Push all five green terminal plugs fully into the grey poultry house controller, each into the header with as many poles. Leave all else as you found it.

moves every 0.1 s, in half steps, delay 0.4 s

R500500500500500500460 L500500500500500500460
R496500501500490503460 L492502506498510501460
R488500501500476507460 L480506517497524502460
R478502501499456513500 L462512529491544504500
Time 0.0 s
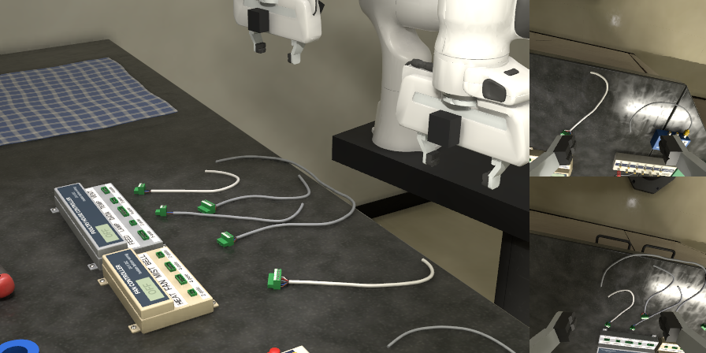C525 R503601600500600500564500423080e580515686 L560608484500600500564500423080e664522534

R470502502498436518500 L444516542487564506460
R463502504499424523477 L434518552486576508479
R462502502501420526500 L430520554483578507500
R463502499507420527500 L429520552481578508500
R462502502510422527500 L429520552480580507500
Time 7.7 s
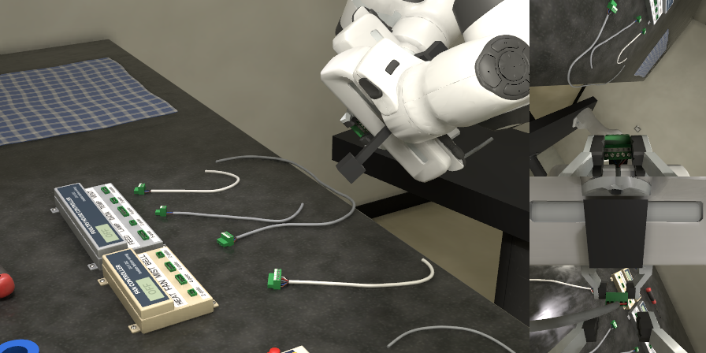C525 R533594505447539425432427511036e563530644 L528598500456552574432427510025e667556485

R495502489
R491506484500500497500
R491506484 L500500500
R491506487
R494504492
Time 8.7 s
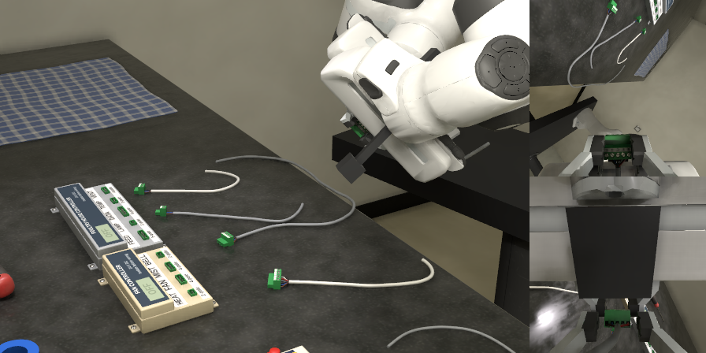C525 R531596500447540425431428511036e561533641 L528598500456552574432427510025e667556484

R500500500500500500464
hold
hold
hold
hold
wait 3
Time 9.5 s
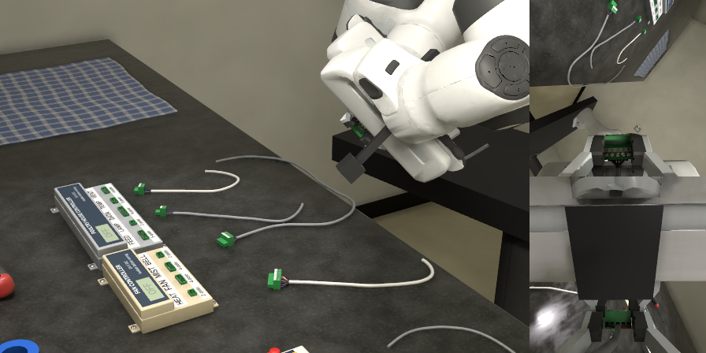C525 R531596500447540425431428511025e561533641 L528598500456552574432427510025e667556484

L500500500500500500514
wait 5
L501498492
L505492479
R492496506 L513488464493500500500
R479492515 L524486454480498499500
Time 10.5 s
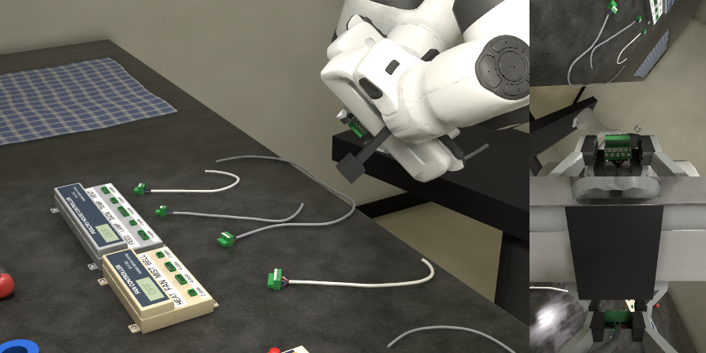C525 R531596500447540425431428511024e561533641 L528598500456552574432427510039e667556484

R454494528497506495500 L530490459464496501500
R426506537494516487500 L532502475451494500500
R412524538491526477500 L529510489444494500500
R411544531488534469500 L530512494441494500500
R417556524487540468500 L531512493441492500500
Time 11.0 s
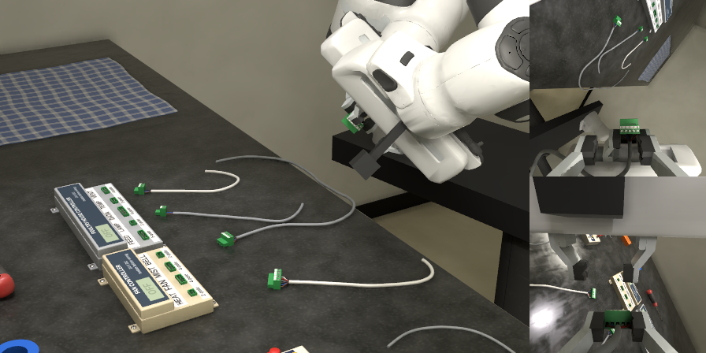C525 R526595504446540426430429513024e560532643 L533595491455562564432429520039e671550487

R414558524487542468500 L531510493443492499500
R415558526484542467500 L531510493443494499500
R414558524484542467500 L530510491441494500500
R418558523487540468500 L531510493441492500500
R418556523487540468500 L531510495440492498500
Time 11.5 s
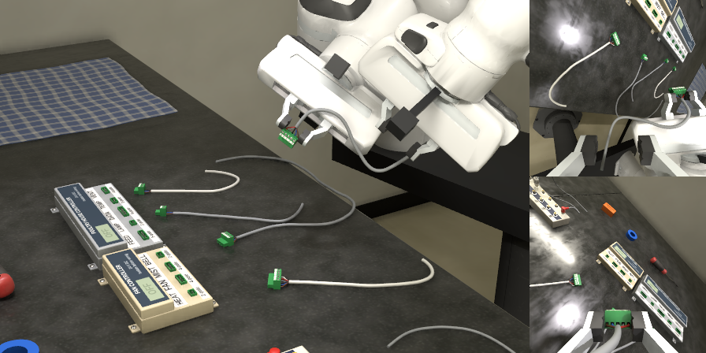C525 R502606512436549440423454544024e553535641 L541598488452585521430449549039e677530505

R420554522486538470500 L529508492446494499500
R430548515489532474500 L525502494452496502500
R436544511491528477500 L524504495458494500500
R437542505492522481500 L518504497466496500500
R439538494494516487500 L514504495473498500500
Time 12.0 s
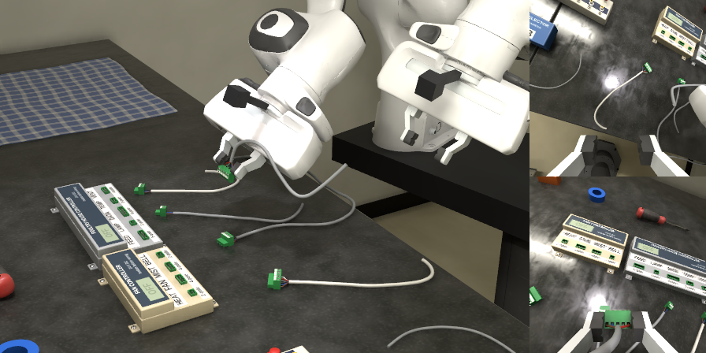C525 R478622518434563459438485577024e542544638 L550601486453583470426481565039e675519532

R444534483495508493500 L507504495484498499500
R448528475 L501500502
R456522480 L500500500
R474516484
R489504488
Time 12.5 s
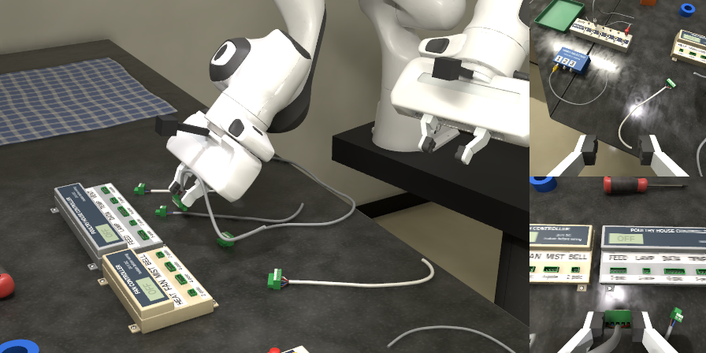C525 R461633518438571467453500588024e533558634 L554601485454570446424500565039e675518538

R498502494
hold
hold
hold
hold
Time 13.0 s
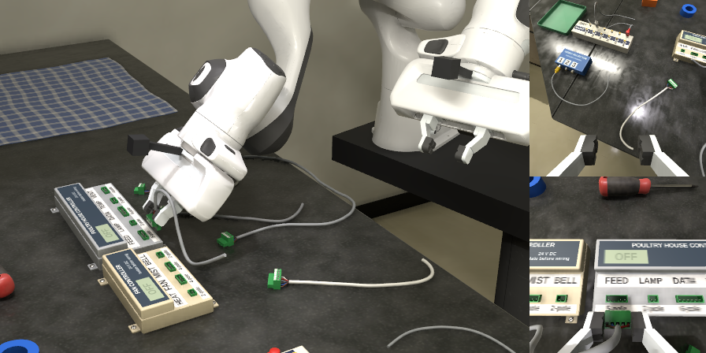C525 R454637514438571467453500588024e530567631 L554601485454571446424500564039e675518538

hold
hold
hold
hold
hold
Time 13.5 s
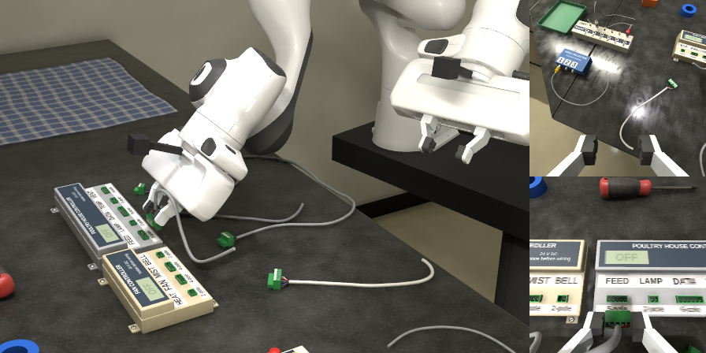C525 R454637514438571466452500588024e530566631 L554601485454571446424500564039e675518538

hold
hold
R495500496
R488500494
R484500492
R481500491
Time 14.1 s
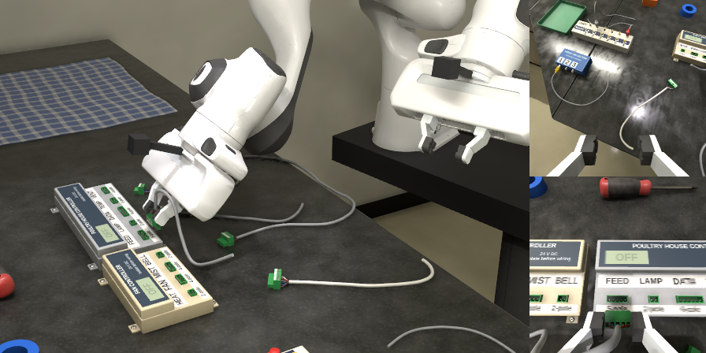C525 R454637514438571466452500588024e530566631 L554601485454571446424500565039e675518538

R484502492
R488506494
R495506496
R499508498
R500510500
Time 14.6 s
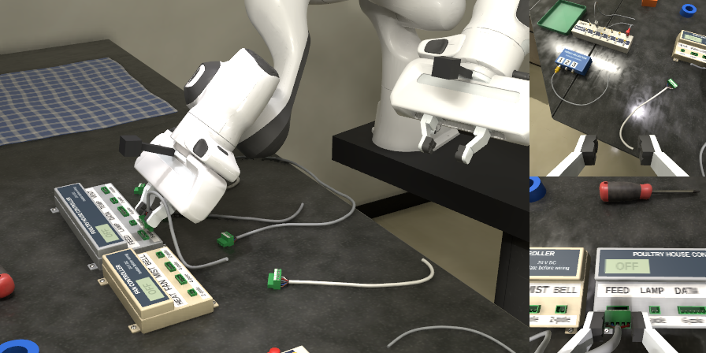C525 R451637512438571467452500588024e528572630 L554601485454571446424500564039e675518538

R500512500
R500514500
R500514500
hold
hold
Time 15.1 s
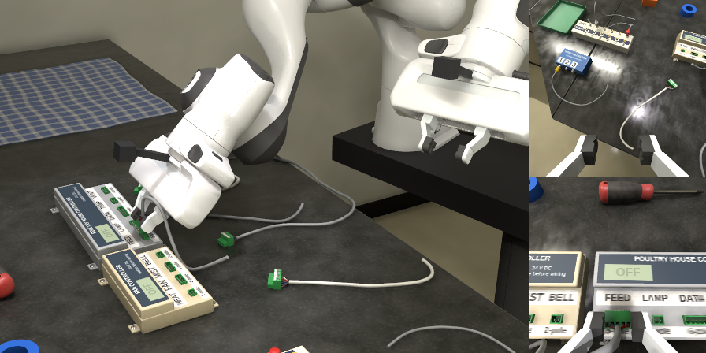C525 R450639512438571466452500588024e528574629 L554601485454571446424500565039e675518538

R500516500
R501520502
R501524502
R501528502
R501532502
R501534502
R502536503
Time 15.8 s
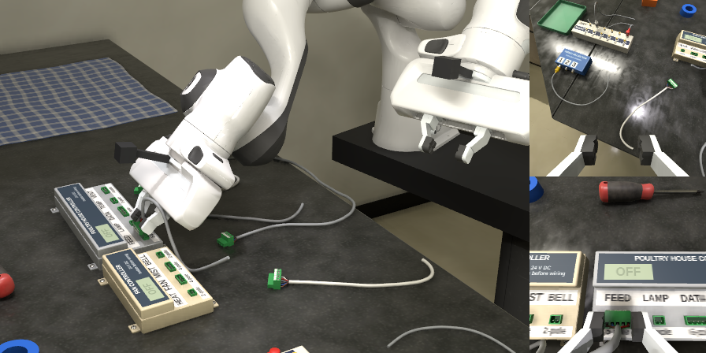C525 R450639512437570466452500588024e528574629 L554601485454571446424500565039e675518538

R502536503
R503536505
R505534504
hold
R502528503
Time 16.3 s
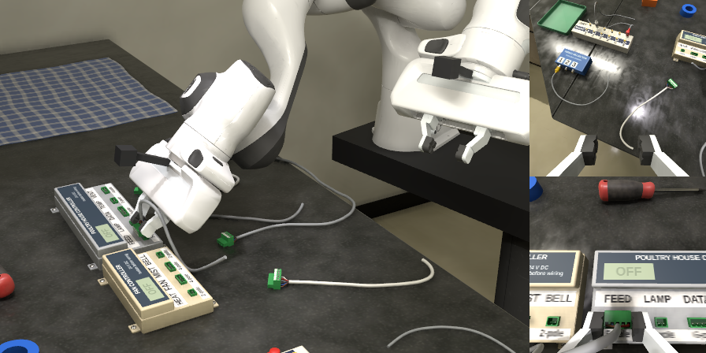C525 R449640512437570465452501588025e528575629 L554601485454571446424500565039e675518538

hold
hold
R501514502
R500502500
R500500500
R500500500500502500510
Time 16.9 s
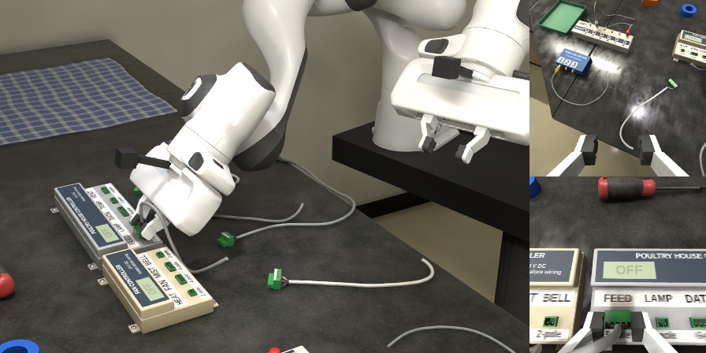C525 R449641512437570466452500588024e528575629 L554601485454571446424500565039e675518538

R500500500500502500506
hold
hold
hold
hold
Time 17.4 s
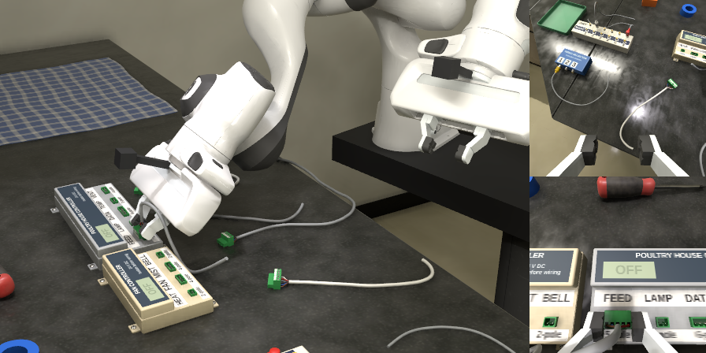C525 R449641512437570466453500588024e528575629 L554601485454571446424500565039e675518538

R500496500
R499482498
R496468498
R496474498
hold
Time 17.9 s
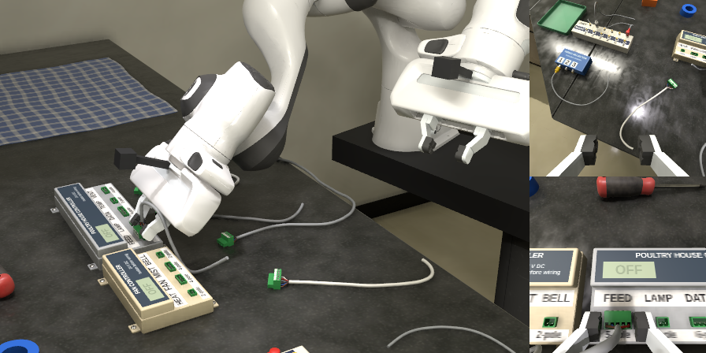C525 R449641512437571467453500588030e528575629 L554601485454571446424500565039e675518538

hold
hold
R500498500500500500487
R500500500
hold
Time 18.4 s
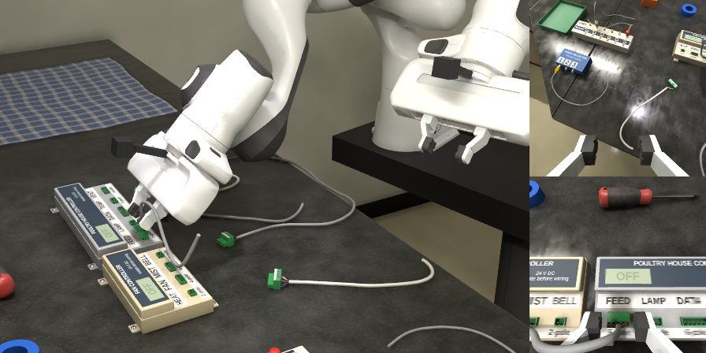C525 R449637511438571467453500588030e528574629 L554601485454571446424500565039e675518538

hold
hold
hold
R500502500
R500506500
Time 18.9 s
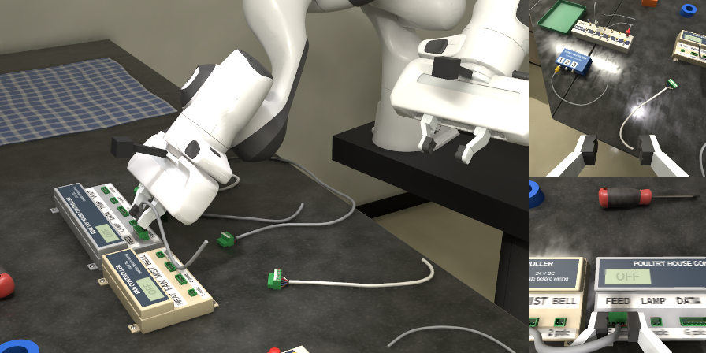C525 R449637511438571467453500588017e528574629 L554601485454571446424500565039e675518538

R500510500
R500514500
R501514502
R501516502
R501522502
R501526502
R504530502
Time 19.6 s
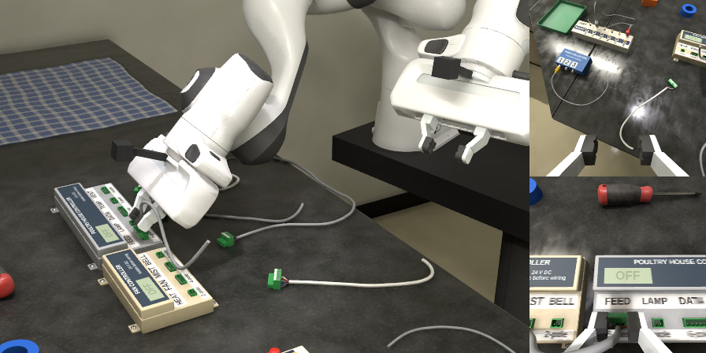C525 R449638511437570467453500588018e528575629 L554601485454571446424500565039e675518538

R504534502
R505534504
hold
hold
R503518500
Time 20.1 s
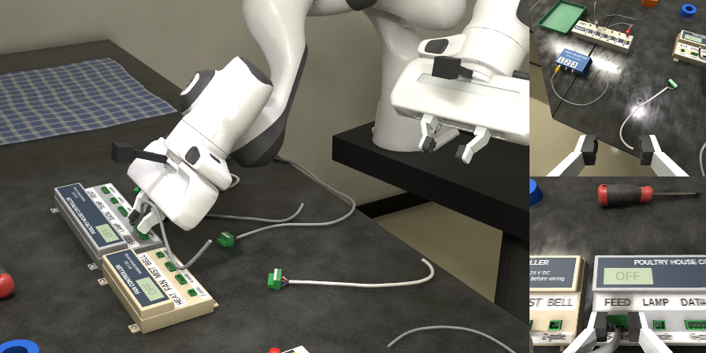C525 R449639511437570466453501588018e528575628 L554601485454571446424500565039e675518538

R503502500503500498515
R507494503
R515486507
R529470514
R544456525500500497503
R552450539501506494500e518410536
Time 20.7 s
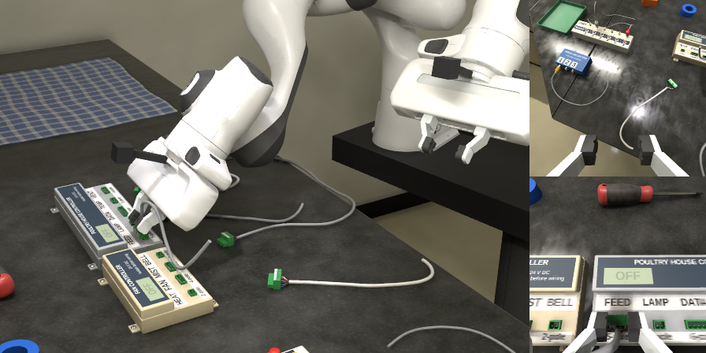C525 R449639511437570467453500588018e529574629 L554602485454571446424500565039e675518538

R552454556503518490500
R532470570505534482500
R507492579508548473500
R484516582510554469500
R483524573506550471500
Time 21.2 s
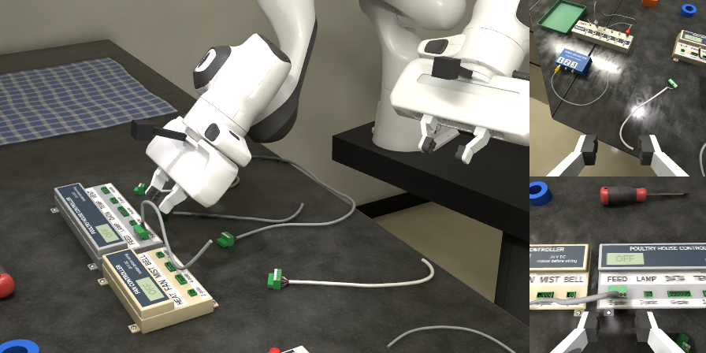C525 R459630519437572469457501590033e533554636 L554602485454571446424500564039e675518538

R486538546505534479500
R484548526505518489500
R491546509
R494526502
R497510500
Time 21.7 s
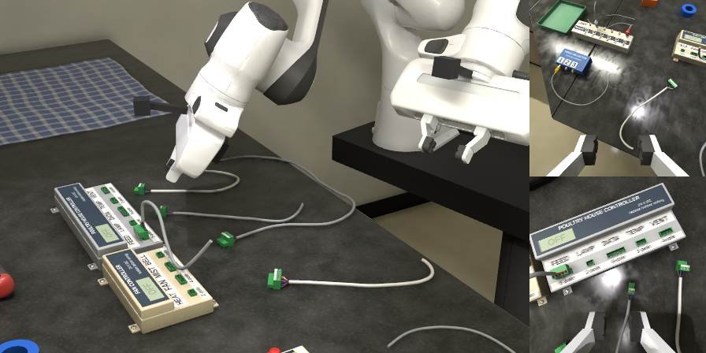C525 R459631538449586497498502600022e533550640 L554601485454571446424500564039e676518538

hold
hold
R500502500
hold
hold
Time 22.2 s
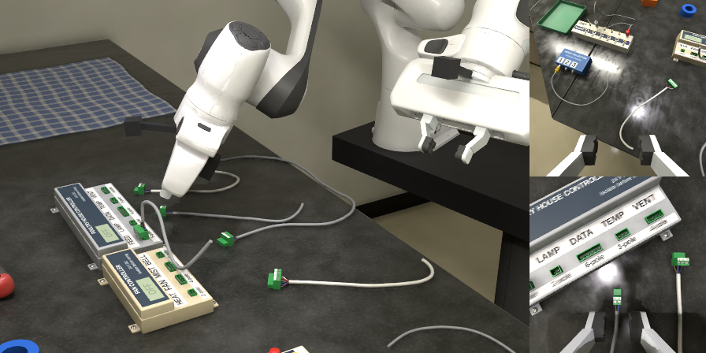C525 R457639540451587501503500600022e532553639 L554601485454571446424500565039e675518538

R494508499500502500500
R489518498500502503500
R483530500
R483530500
R486524500
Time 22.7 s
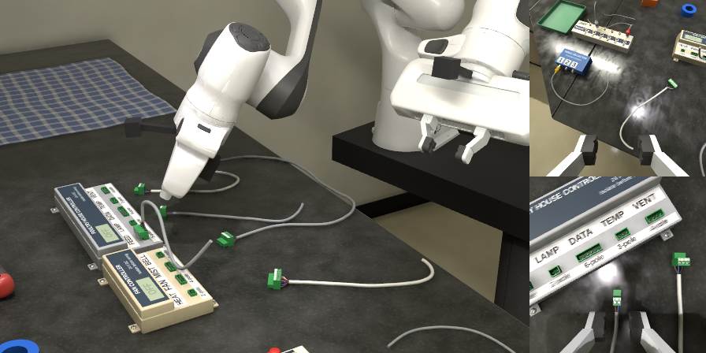C525 R456639540451587502503500600022e531554638 L554601485454571446424500564039e675518538

R490516500
R494508499
R498504501
hold
hold
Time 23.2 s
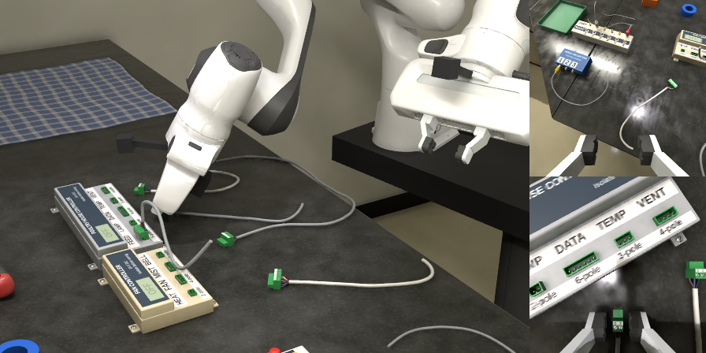C525 R452646540450587502504500600022e529559636 L554601485454571446424500564039e675518538

hold
R500500500500502500479
hold
hold
hold
hold
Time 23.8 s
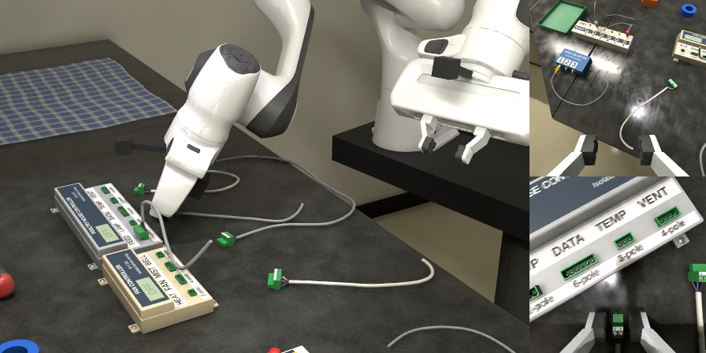C525 R452647540450587502504500600022e529559636 L554601485454571446424500565039e675518538

hold
hold
hold
R500480500
R503458500
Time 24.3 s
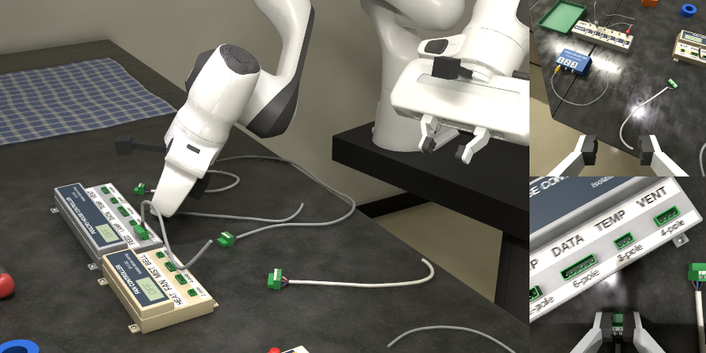C525 R452647540450587502504500600009e529559636 L554601485454571446424500565039e675518538

R513430505
R532424514
R562442525
R585478533
R579516532
R558538527
R533556516
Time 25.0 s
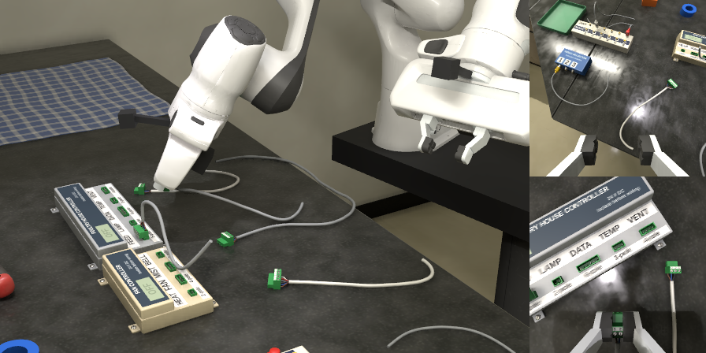C525 R457632542450586501504501600009e535546642 L554601485454571446424500565039e675518538

R511560505 L500500500
R500552500
R500534500
R502518499
R500512500
